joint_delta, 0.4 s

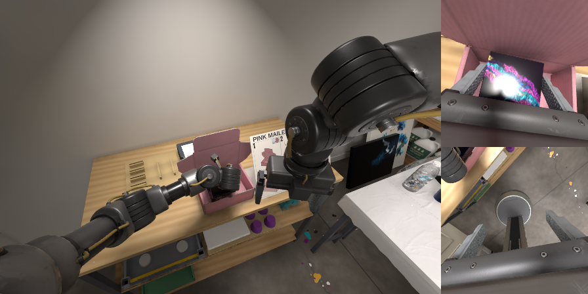R joints 118 16 -96 130 -73 22 -153, 374 -98 382, 0 0 -100, 0 -100 0, 110. L joints 44 9 -60 79 -31 -89 -69, 636 103 103, 59 30 -75, 46 -89 0, 99. Torso joints 892. Base. Camera 133 12 754, 73 11 -68, 16 -99 0

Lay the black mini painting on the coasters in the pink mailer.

R500500500501500500500500 L512486425400548572537490 B500500500
